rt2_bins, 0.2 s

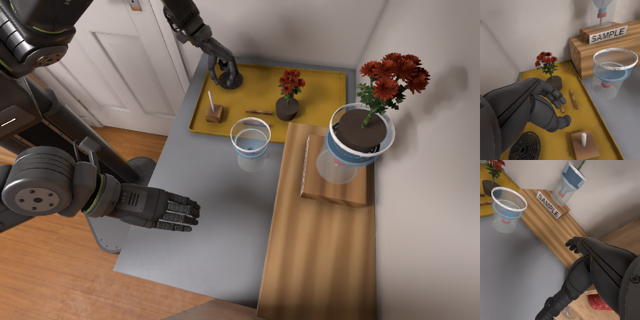R 504 238 225, -3 1 -100, 66 75 -1, 81, tips 13 -28 92, 18 106 93, 3 107 94, -10 107 91, -25 103 73. L 241 550 149, 32 -31 -90, -60 -80 6, 21, tips 13 -23 104, 20 -57 105, 5 -57 105, -8 -34 54, -18 -33 50. Base. Camera 712 302 680, -39 22 -89, 60 80 -6

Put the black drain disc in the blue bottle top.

0 128 128 128 128 128 128 0 128 128 128 128 128 128 128 128 128 128 128 128 128 128 128 101 151 116 147 147 122 168 128 128 128 128 128 128 128 128 128 129 128 128 128 128 128 128 128 128
